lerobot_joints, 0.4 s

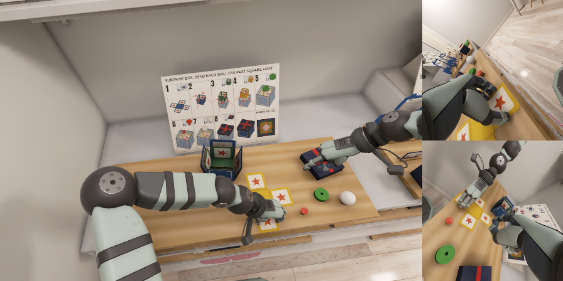R joints 133 59 54 112 46 -32 -100, 444 -202 162, 0 0 -100, 26 96 0, 0, tips 28 65 80, 24 93 102, 5 33 53, -9 31 49. L joints 107 23 59 121 24 2 -84, 354 -35 33, -1 -1 -100, -4 100 -1, 48, tips 12 -7 104, 18 -67 105, 4 -70 105, -10 -63 102. Torso joints 688. Base. Camera 165 133 715, 61 -4 -79, -12 -99 -5
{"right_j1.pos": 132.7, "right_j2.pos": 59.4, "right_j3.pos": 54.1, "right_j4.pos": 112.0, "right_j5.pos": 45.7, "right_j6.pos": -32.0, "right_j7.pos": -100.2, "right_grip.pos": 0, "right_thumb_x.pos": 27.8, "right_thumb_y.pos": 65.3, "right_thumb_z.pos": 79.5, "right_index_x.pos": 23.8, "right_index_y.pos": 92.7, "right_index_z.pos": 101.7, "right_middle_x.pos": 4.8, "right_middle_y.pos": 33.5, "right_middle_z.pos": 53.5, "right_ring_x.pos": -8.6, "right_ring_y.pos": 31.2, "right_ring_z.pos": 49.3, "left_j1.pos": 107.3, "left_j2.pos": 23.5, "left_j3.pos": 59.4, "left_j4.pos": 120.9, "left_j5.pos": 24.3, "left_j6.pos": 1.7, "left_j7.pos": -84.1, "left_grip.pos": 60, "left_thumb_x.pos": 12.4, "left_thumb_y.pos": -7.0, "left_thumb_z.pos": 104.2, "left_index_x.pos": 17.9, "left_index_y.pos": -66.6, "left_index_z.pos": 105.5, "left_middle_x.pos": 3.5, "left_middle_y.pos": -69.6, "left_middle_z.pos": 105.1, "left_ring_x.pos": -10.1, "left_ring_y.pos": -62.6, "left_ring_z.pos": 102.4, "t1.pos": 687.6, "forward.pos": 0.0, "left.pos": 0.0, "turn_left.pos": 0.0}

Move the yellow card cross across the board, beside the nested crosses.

{"right_j1.pos": 132.7, "right_j2.pos": 59.4, "right_j3.pos": 54.1, "right_j4.pos": 112.0, "right_j5.pos": 45.8, "right_j6.pos": -32.0, "right_j7.pos": -100.3, "right_grip.pos": 0, "right_thumb_x.pos": 27.8, "right_thumb_y.pos": 65.2, "right_thumb_z.pos": 79.5, "right_index_x.pos": 23.8, "right_index_y.pos": 92.6, "right_index_z.pos": 101.8, "right_middle_x.pos": 4.8, "right_middle_y.pos": 33.5, "right_middle_z.pos": 53.4, "right_ring_x.pos": -8.6, "right_ring_y.pos": 31.2, "right_ring_z.pos": 49.2, "left_j1.pos": 107.2, "left_j2.pos": 24.3, "left_j3.pos": 59.2, "left_j4.pos": 121.2, "left_j5.pos": 23.7, "left_j6.pos": 1.5, "left_j7.pos": -85.2, "left_grip.pos": 85, "left_thumb_x.pos": 12.6, "left_thumb_y.pos": 3.1, "left_thumb_z.pos": 104.6, "left_index_x.pos": 17.9, "left_index_y.pos": -81.3, "left_index_z.pos": 106.0, "left_middle_x.pos": 3.5, "left_middle_y.pos": -81.3, "left_middle_z.pos": 105.6, "left_ring_x.pos": -10.1, "left_ring_y.pos": -82.4, "left_ring_z.pos": 102.6, "t1.pos": 687.5, "forward.pos": 0.0, "left.pos": 0.0, "turn_left.pos": 0.0}
